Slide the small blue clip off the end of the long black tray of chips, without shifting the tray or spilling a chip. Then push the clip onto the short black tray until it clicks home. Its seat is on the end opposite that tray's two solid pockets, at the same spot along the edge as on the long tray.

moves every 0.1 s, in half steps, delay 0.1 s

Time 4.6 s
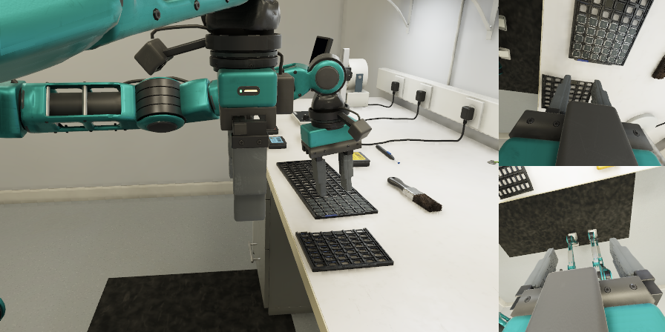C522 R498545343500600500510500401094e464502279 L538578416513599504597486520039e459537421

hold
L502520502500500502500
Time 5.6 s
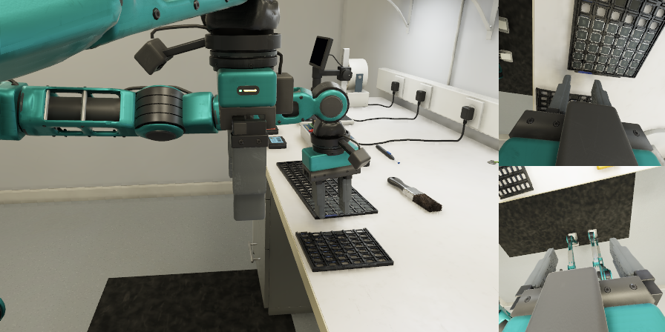C522 R498545343500600500510500401094e464502279 L538590417510599503598490519039e459540417

hold
L500500500
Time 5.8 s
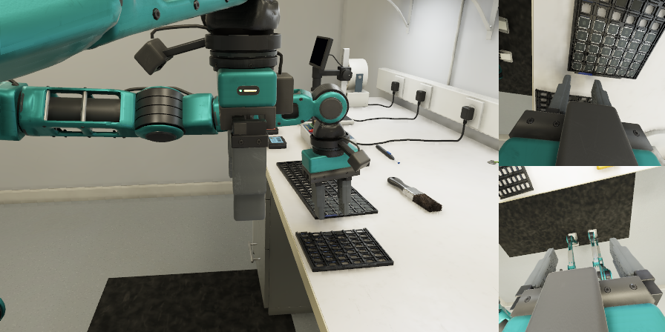C522 R498545343500600500510500401094e464502279 L538590418510599503598490519039e459541417

hold
L500502500
L502506500
L502510500
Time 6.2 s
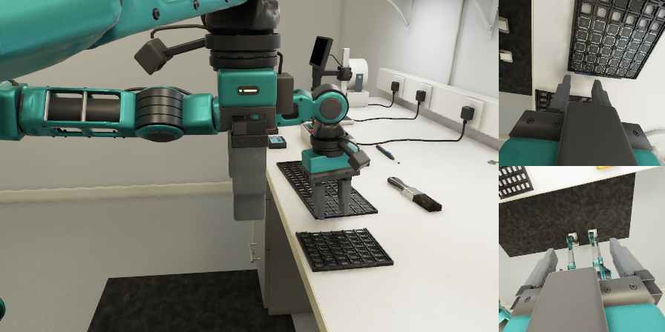C522 R498545343500600500510500401094e464502279 L538591418510599503598490519039e459541418

L502510500
L500510500
